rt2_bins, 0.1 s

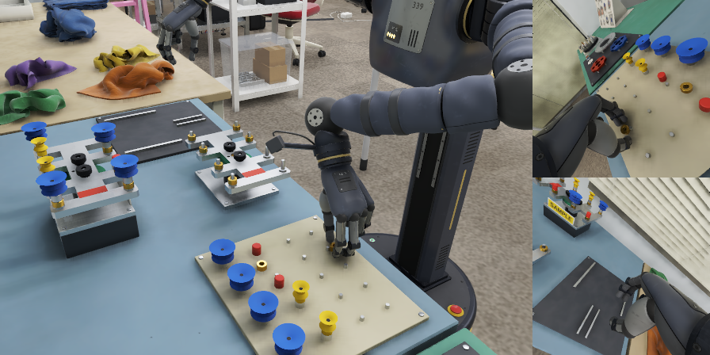R 536 -349 183, 0 0 -100, 100 0 0, 37, tips 15 21 124, 24 72 125, 6 73 125, -10 40 66, -21 39 59. L 502 285 15, 0 0 -100, -17 -99 0, 25, tips 15 -27 125, 24 -67 126, 6 -67 125, -10 -40 66, -22 -39 60. Base. Camera 934 791 547, -42 -74 -52, -87 49 1

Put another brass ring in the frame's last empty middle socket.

0 128 128 128 128 128 128 157 128 128 128 128 128 128 128 128 128 128 128 128 128 128 128 128 128 128 128 128 128 191 128 126 128 128 130 128 128 130 128 128 128 128 128 128 128 128 128 128
